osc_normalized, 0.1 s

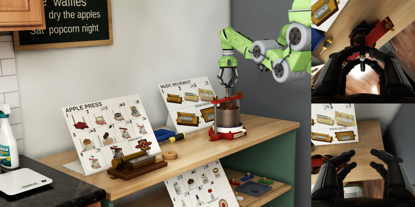R 579 -287 333, 64 -4 -77, -7 -100 0, 35, tips 18 -26 146, 18 25 147, -18 26 147, -18 -25 147. L 604 -2 272, 2 0 -100, -71 -71 -2, 7, tips 19 9 146, 18 -14 146, -18 -12 146, -18 11 145. Base. Camera -688 1732 592, 71 -67 -19, -69 -72 -4

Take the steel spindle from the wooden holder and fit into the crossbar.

[0.000, 0.000, 0.000, 0.000, 0.000, 0.000, 0.44, 0.000, 0.000, 0.000, 0.000, 0.000, 0.000, 0.000, 0.000, 0.000, 0.000, 0.000, 0.000, 0.001, -0.001, -0.013, 0.000, 0.000, 0.000, 1.00, 0.000, 0.000, 0.000, 0.000, 0.000, 0.000, 0.000, 0.000, 0.000, 0.000, 0.000, 0.000, 0.000, 0.000, 0.000]
